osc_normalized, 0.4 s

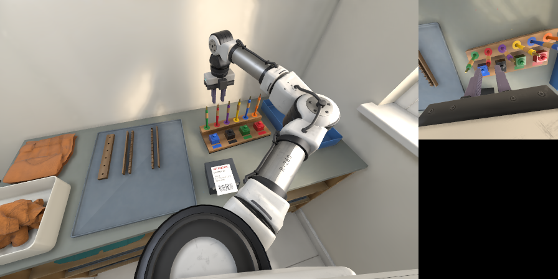R 814 -87 1030, 1 0 -100, 26 -97 1, 28. Base. Camera 246 -6 1464, 62 -5 -78, -7 -100 0

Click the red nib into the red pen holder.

[-0.398, 0.055, 0.144, 0.000, -0.003, -0.001, -0.41, 0.000, 0.000, 0.000]
